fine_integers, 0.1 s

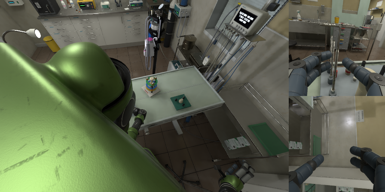R 440 -239 375, 98 -4 -17, 17 -1 99, 49, tips 0 -34 145, 12 33 146, -12 33 146. L 125 525 143, -83 54 -11, 54 84 0, 20, tips 0 19 145, 12 -18 147, -12 -18 147. Base. Head 52 57. Camera 74 56 988, 34 43 -83, 79 -62 0
44049,-23885,37465,13616,12965,10941,4930,0,-3357,14517,1152,3283,14641,-1151,3283,14641,12461,52535,14252,-4790,-16262,-4330,1979,0,1886,14523,1151,-1803,14661,-1151,-1803,14661,0,0,0,9065,9873

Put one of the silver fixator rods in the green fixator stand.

44060,-23886,37461,13624,12971,10936,4931,0,-3383,14520,1152,3311,14642,-1151,3311,14642,11805,52976,14220,-4809,-16263,-4342,1980,0,1953,14522,1152,-1780,14617,-1151,-1780,14617,-13,2,0,9056,9875
